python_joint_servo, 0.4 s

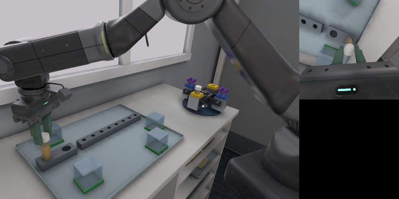R joints -68 64 43 0 74 14, 380 622 925, -1 0 -100, -81 59 0, 28. Torso joints 484. Base. Camera -130 561 1264, 81 -41 -42, -41 -91 8
arm.servo_j([-1.187, 1.111, 0.744, 0.005, 1.287, 0.242])
arm.gripper.move(0.028)
torso.move(0.484)
base.move(0.000, 0.000, 0.000)

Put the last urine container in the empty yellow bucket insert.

arm.servo_j([-1.148, 0.992, 0.858, 0.005, 1.294, 0.203])
arm.gripper.move(0.024)
